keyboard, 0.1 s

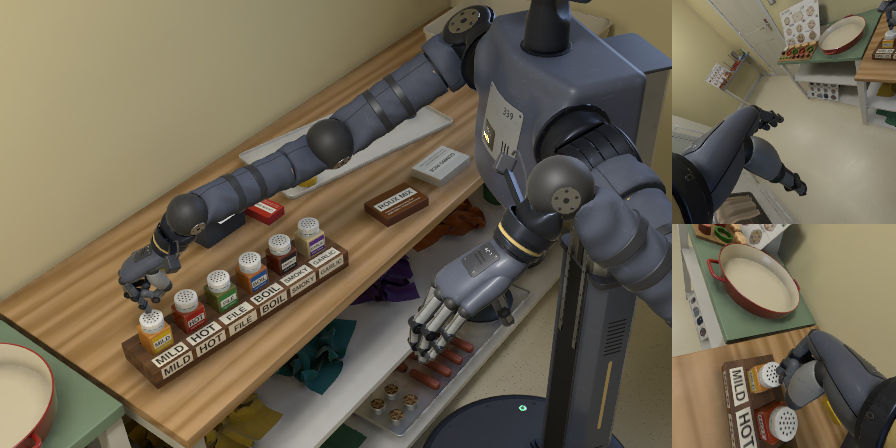R -419 1100 1208, 0 100 0, -100 0 -1, 0, tips 21 45 80, 17 48 125, 6 44 75, -10 40 67, -22 39 60. L 105 774 782, 0 100 0, 96 0 28, 96, tips 15 12 123, 21 -106 124, 4 -106 125, -13 -107 122, -28 -104 102. Base. Camera 1238, -4 61 79, 100 6 0

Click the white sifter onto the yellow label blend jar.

R> f5 w1
